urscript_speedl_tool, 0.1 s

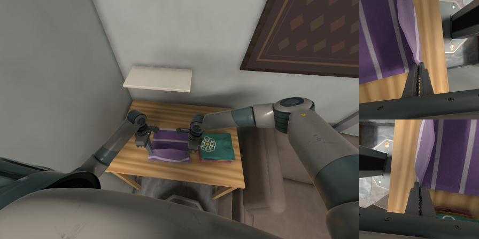R 49 779 304, -16 97 -20, 12 22 97, 3. L -171 773 321, 12 97 -22, -12 -21 -97, 3. Base. Head 14 54. Camera 870, 0 81 58, 100 0 0

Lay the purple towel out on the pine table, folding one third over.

speedl(in_tool([-0.002, 0.064, 0.024, 0.34, 0.02, 0.04]), a=5) # right
rq_move(255) # right
speedl(in_tool([-0.009, -0.066, 0.026, -0.36, 0.03, -0.04]), a=5) # left
rq_move(244) # left
set_base([0.000, 0.000, 0.00])
set_head([0.00, 0.00])
